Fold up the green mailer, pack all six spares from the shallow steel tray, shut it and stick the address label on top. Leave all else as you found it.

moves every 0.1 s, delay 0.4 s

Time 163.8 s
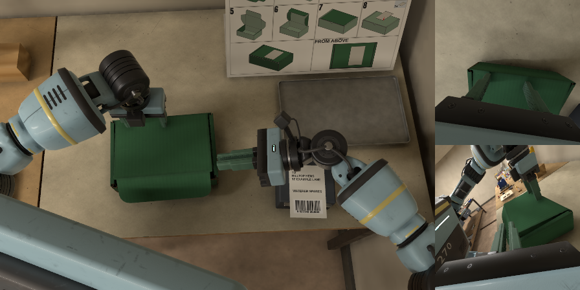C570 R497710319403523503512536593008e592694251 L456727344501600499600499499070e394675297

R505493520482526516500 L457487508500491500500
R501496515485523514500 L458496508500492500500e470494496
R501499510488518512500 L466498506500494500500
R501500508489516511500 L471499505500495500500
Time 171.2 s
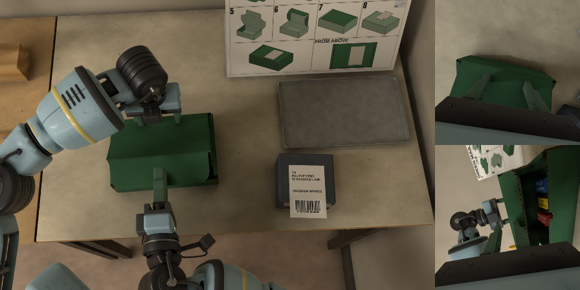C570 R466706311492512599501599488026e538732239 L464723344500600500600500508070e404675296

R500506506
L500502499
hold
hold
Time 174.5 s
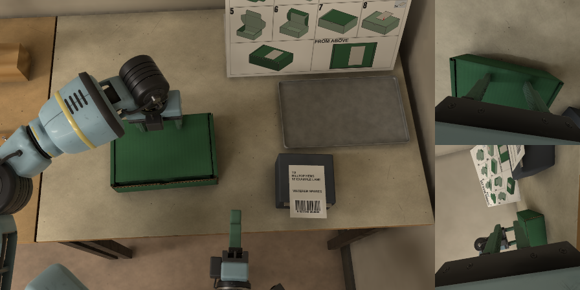C570 R507713291505509599500600491026e569737215 L464728342500600500600500508070e402677296

R541531492501505500500 L503483472
R523528496501503500500 L503492469
R508518499 L503497468
R500508501 L502500477
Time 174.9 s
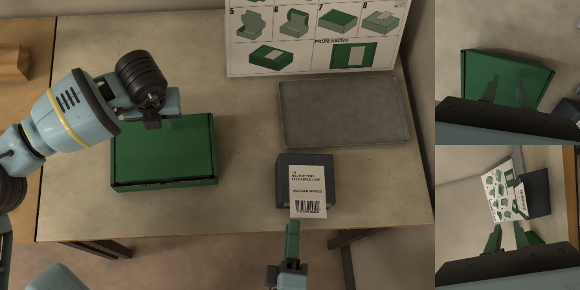C570 R534715286514507599499600493026e587730192 L465717338500600500600500508031e401672295

R500503501 L502500487499500499500
L501500495
hold
hold
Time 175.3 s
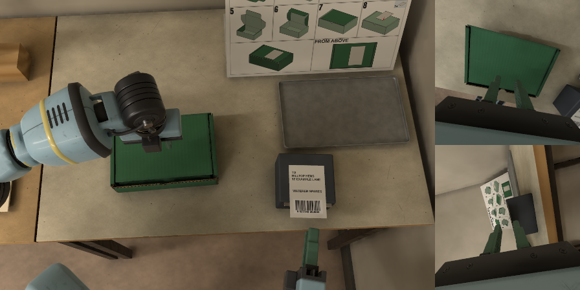C570 R543725284517507598499600493026e590730178 L466714325499600501600501508030e395669294

R500501513500500500503 L501518493
R500502524 L501535488
R500502522500500500494 L500537492e495512503
R501500512 L500527497
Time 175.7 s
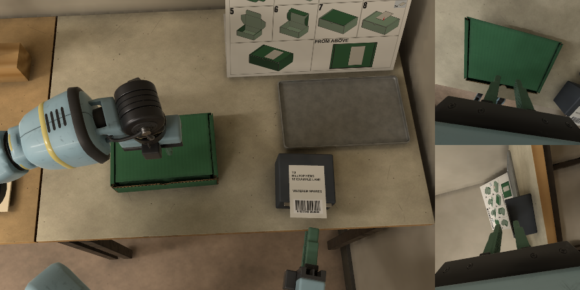C570 R543725284518507598499600493026e590731178 L466714322500600500600500508030e394669294

R501500504 L500514499
hold
hold
R500500500500500500477
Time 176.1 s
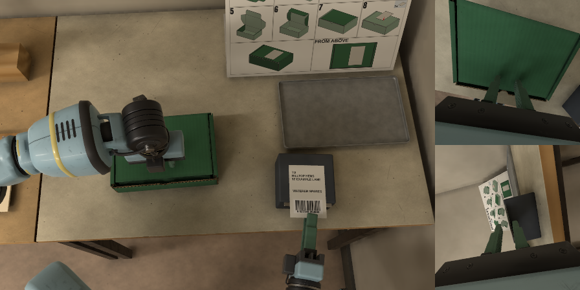C570 R543726292518507598499600493023e588733184 L466727319500600500600500508030e392673295

hold
hold
hold
hold
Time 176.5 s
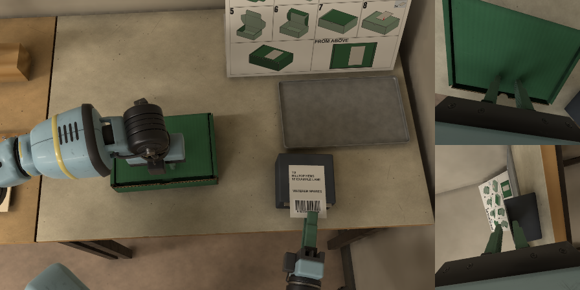C570 R543726293517507598499600493016e587733184 L466728319500600500600500508030e392674295

hold
hold
hold
R500495498 L500492500
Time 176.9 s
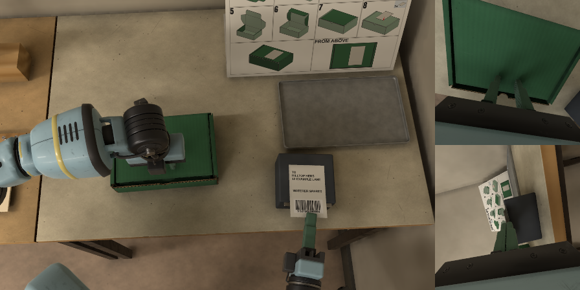C570 R543726293518507598499600493000e587733184 L466728319500600500600500508030e392674295

R499488495 L500482500
R499479490 L500473502
R496474491e506487506 L500471505
R478479510499499500500e492498531 L498476514
R459487530499498500500e475510555 L497482523
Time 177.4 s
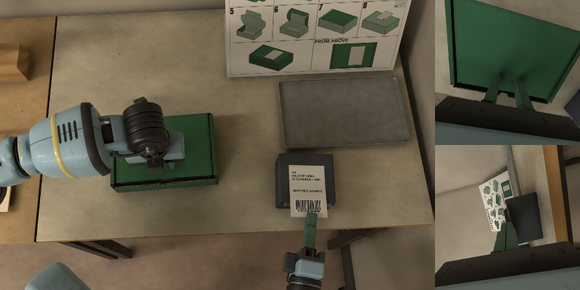C570 R543724292518507598499600493000e588733185 L466726319500600500600500508030e392674295

R450493541499498500500e465512562 L497489529
R450495543499497500500e461509558 L497494531
R451497542499497500500e459505552 L497495531
R451500540499497500500e458501546 L496496528
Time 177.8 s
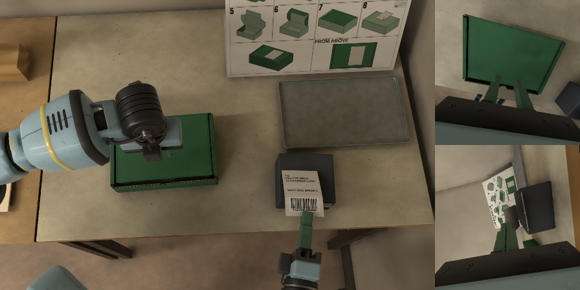C570 R536715294517507598499600493000e588730190 L466715323500600500600500508030e393669294

R446500534500497501500e455500540 L497498517
R441501525500497501500e453501535 L499500506
R438503514499498500500e452501530
R436505507499498500500e451502525
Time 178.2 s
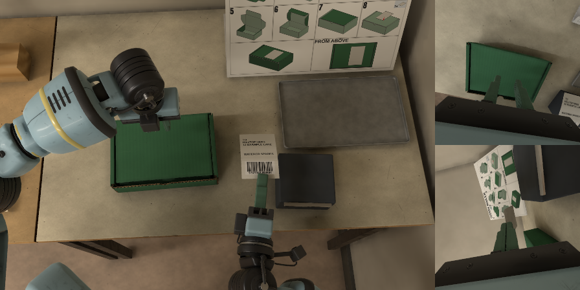C570 R515713313513509599499600491000e571733216 L465712337500600499600500508030e400669294

R436508500499497500500e452503518
R440511495499497500500e455504512
R458508494
R479504496
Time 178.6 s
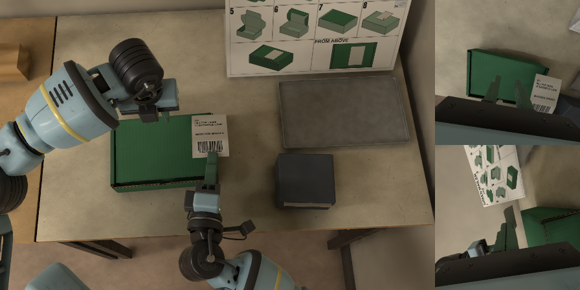C570 R488714322509510599499600490000e551734232 L464712340500600499600500508030e403669294

R493502499
R498501500
hold
hold
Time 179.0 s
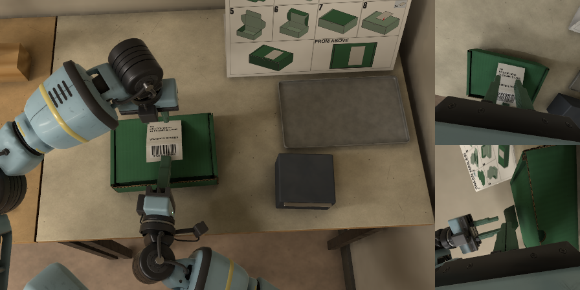C570 R467717321506510599500599490000e532735239 L464712340500600500600500508030e403669294

hold
hold
R500507498 L501517500
R500513497 L501533500
R500514497 L500535500
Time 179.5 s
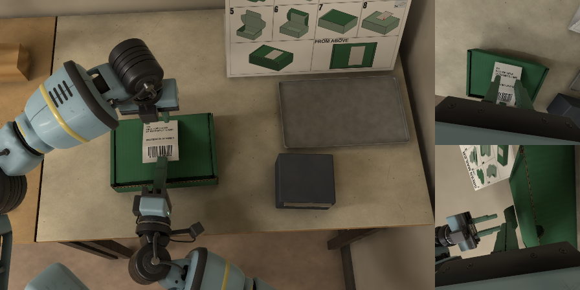C570 R465717321506510599500599490000e531735239 L464712340500600500600500508030e402669294

R501509498 L500527500
R500505499 L500521500
R500502500 L500515500
L500509500
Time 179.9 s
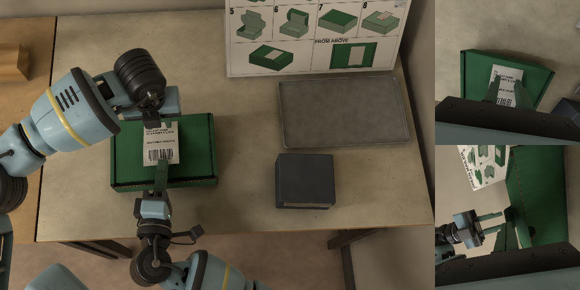C570 R465721320506510599500599490000e531737238 L465721340500600500600500508030e401673295

R500500499500500500514 L499507500500499501500
R500500500500500501511
L500507500499500500500
hold
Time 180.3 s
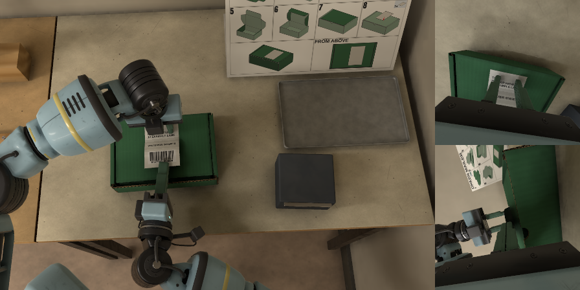C570 R465723320506510599500599490000e531738237 L465728340501600500600499508030e400677296

R501500499
R507500490500503500500
R515498481500506499500
R528494488500507499500e516500496
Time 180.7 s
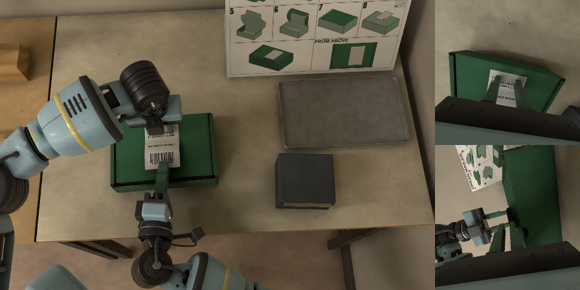C570 R465723319506510599499599490011e531738237 L465728340500600501600500508030e400677296

R539490501500506500500e523495498 L499505500
R537487515500504500500e522491500 L500495500
R530485525e517487503 L500485497
R527484528 L502486481
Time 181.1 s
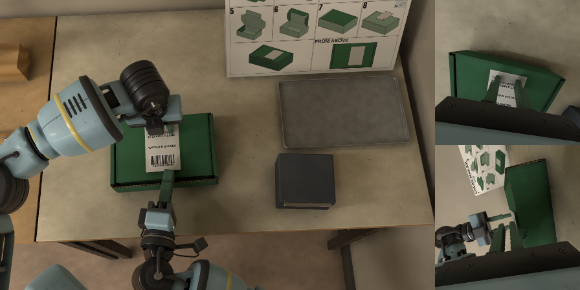C570 R472721314513510599499599490011e535739235 L465728340500600501600500508030e400677296

R528484526500500500540 L503498466
R529485524500500501540 L503512474
R532487524500500501540 L501520491
R533490523500500500532 L500515500
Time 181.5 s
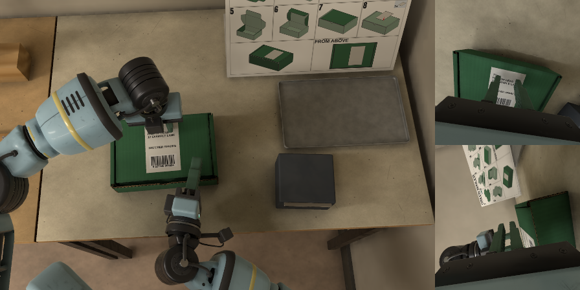C570 R485716322516510598499599490011e542736235 L465724338500600500600500508030e400675296

R535491521e519487497 L500504501
R535491520e519486497 L500494501
R533490519 L500484497
R524493514 L502485481e495487497
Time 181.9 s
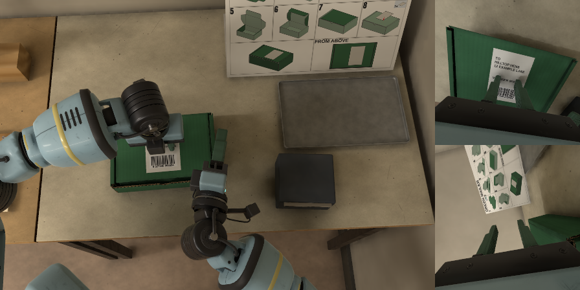C570 R501710333517510598498599490057e550729235 L465728329500600500600500508030e395676296

R515496508 L504497466
R507498503 L503512475
L501521492
L500517500
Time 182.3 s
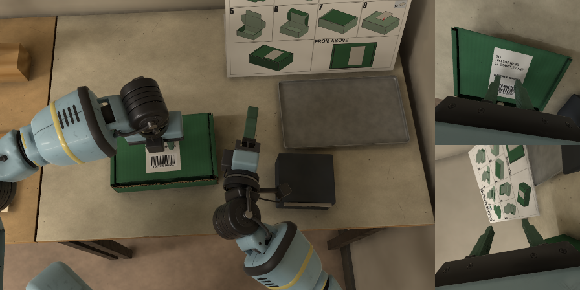C570 R514706341517511598498599490060e556725234 L465724328500600500600500508030e395675296

hold
hold
hold
hold
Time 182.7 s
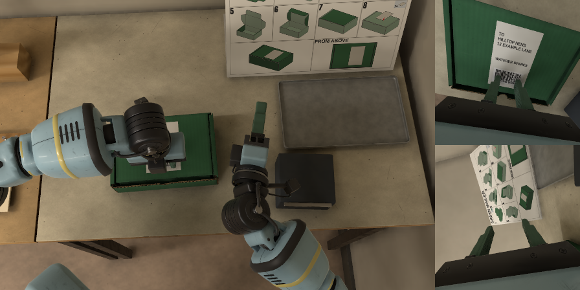C570 R516705342517511598498599489060e557724234 L466728320500600500600500508030e392674295

hold
L500491500
L499476500499500500540
L493462500
L486459499
L476463500
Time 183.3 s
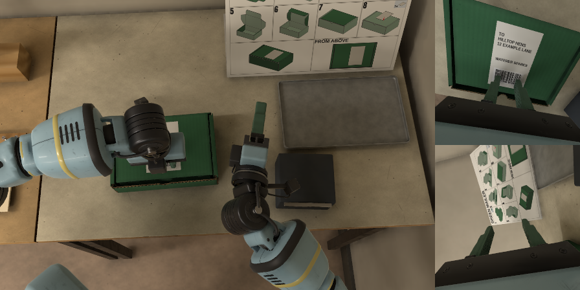C570 R516705342517511598498599490060e557724234 L466728320500600500600500508030e392674295

L468470502
L462478504
L458484506
L456488506e467497489
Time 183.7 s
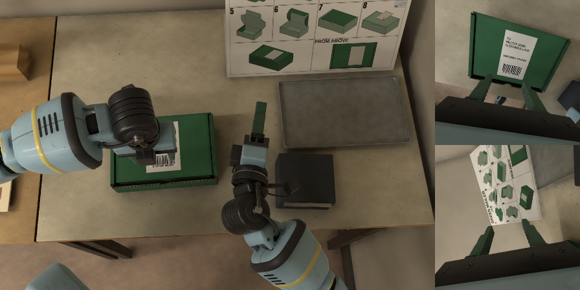C570 R516705342517511598498599490060e557724234 L462713320500600500600500508069e390669294

L456489506
L456489506
L458490506
L469492504500500500500
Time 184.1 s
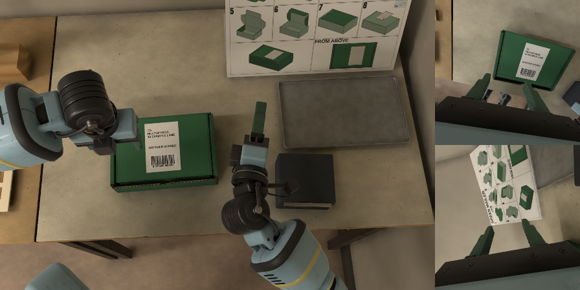C570 R516706342517511598498599490060e557724234 L444703322500600500600500508070e378666290

L482495502
L493498501
hold
hold
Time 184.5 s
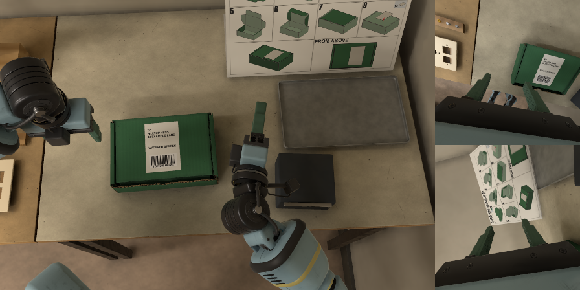C570 R516705342517511598498599490060e557724234 L426699325500600500600500509070e364666285

hold
hold
hold
hold
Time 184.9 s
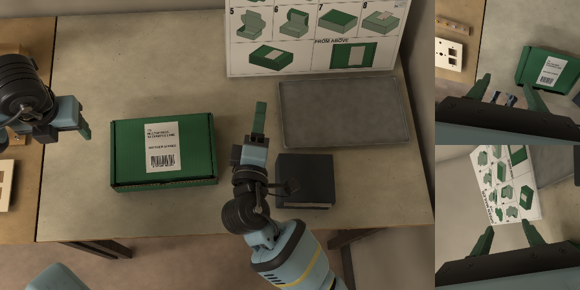C570 R516706342517511598498599490060e557724234 L423698325500600500600500508070e361667284

hold
hold
hold
hold
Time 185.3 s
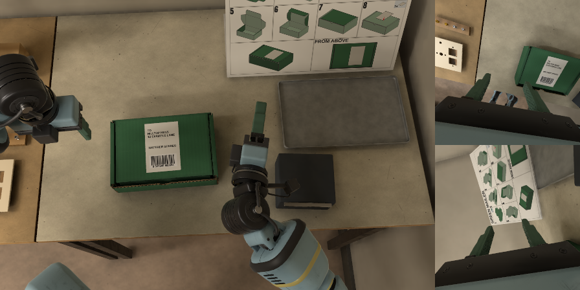C570 R516706342517511598498599490060e557724234 L423698325500600500600500508070e361667284

hold
hold
hold
hold
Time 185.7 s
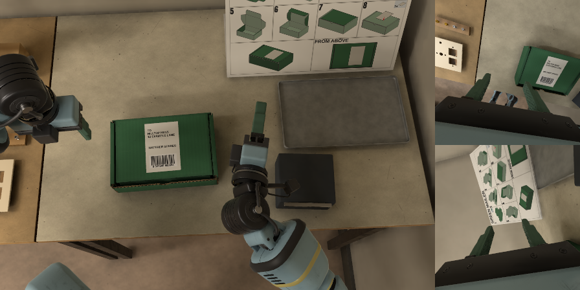C570 R516705342517511598498599490060e557724234 L423698325500600500600500508070e361667284

done
